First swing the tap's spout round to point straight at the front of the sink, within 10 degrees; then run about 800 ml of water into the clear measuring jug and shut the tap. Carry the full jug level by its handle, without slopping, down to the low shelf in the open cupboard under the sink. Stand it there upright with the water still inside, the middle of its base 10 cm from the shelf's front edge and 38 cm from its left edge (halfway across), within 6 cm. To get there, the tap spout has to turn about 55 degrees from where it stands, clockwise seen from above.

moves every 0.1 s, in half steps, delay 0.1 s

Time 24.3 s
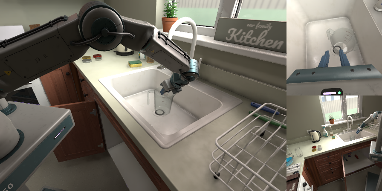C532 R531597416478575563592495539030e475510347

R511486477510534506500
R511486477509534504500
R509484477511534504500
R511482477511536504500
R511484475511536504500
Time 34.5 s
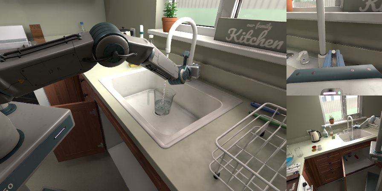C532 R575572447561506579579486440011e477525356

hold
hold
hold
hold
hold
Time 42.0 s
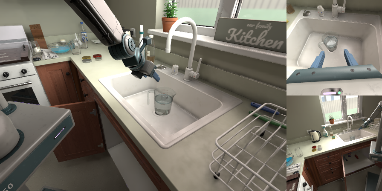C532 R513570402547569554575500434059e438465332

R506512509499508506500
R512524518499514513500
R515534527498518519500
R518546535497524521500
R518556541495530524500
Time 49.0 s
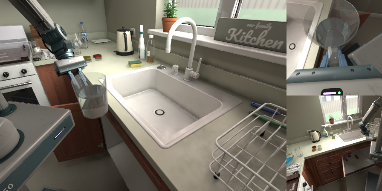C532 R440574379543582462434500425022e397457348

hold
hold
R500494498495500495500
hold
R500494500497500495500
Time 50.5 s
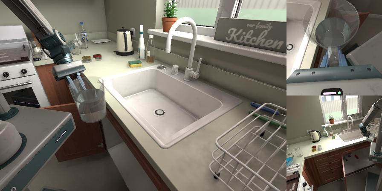C532 R440580378545580461434500425022e397465349

R498542500e496544501
R498548500e497548503
R500552500e498548509
R500552500e498548509
R500548500e497546503
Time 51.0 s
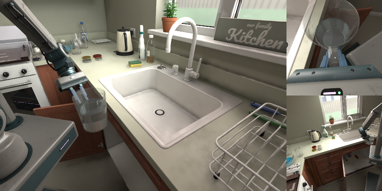C532 R440593378545580461434500425022e397478351

R500542498e497544497
R500542498e498544499
R500542500e496544499
R498542500e496544499
R500540500e497544497
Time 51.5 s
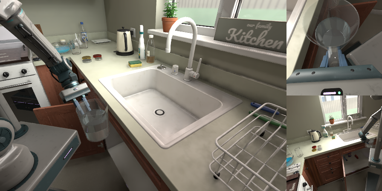C532 R440606378545580461434500425022e397490351

R500540498e497544497
R500542500e496546499
R498544500e496546501
R500544500e498546500
R500540500e497544497
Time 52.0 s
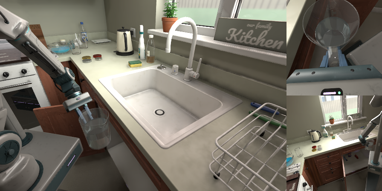C532 R439619378545580461434500425022e397503351

R500540500e497544497
R500542500e496546499
R500546500e496546501
R500544498e496546501
R500544498e498546499
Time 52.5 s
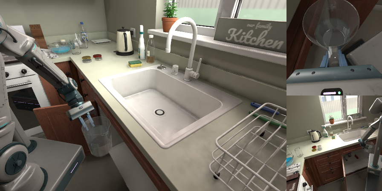C532 R440631378545580461434500425022e397515351

R500542500e498546499
R500542500e498546499
R498542500e496544499
R498540500e495544497
R500542500e496546499
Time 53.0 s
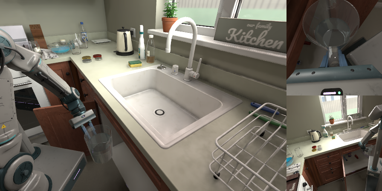C532 R439644378545580461434500425022e397528351

R500540500e497544497
R500542500e498544499
R500544500e498546500
R500544500e498546499
R500544498e496546499
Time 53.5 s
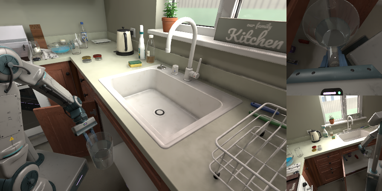C532 R440656378545580461434500425022e397540351

R500542500e496546499
R500542500e498544499
R500538500e497544495
R500534500e496542491
R498528500e495538489
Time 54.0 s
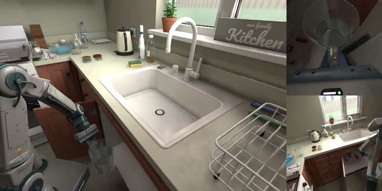C532 R440668378545580461434500425022e397552350

R500522500e496530493
R500516500e497518503
R500510500e497510505
Re499504506
hold
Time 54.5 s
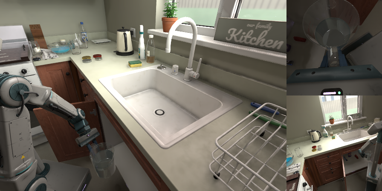C532 R439674378545580461434500425022e397558349

hold
hold
hold
R500498500
R500506500e495508497
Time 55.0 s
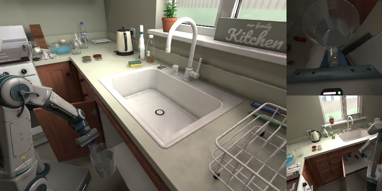C532 R440674378545580461434500425022e397558349

R500516500e495522495
R500530500e497534495
R500540500e498542499
R500552500e497548505
R500556500e498550509
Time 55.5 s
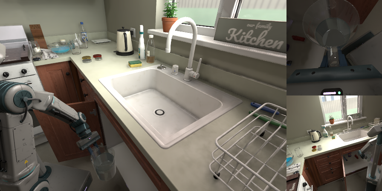C532 R440682378545580461434500425022e397567350

R500552500e497548507
R500542498e496546501
R498542500e496544499
R500544500e498546500
R500542500e498544499
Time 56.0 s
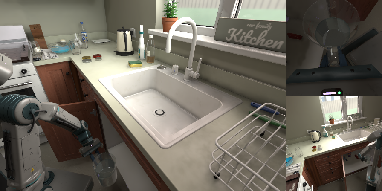C532 R439696378545580461434500425022e397580351

R500540500e497544497
R500542500e496544499
R500544500e496546501
R500542500e498544499
R500534500e496542493
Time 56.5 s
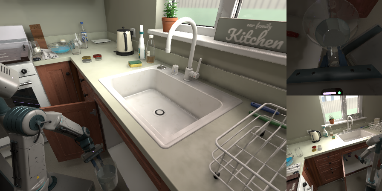C532 R440709378545580461434500425022e397593351

R500524500e495536487
R498510500e497520495
R500500500e498502500
Re499496504
hold
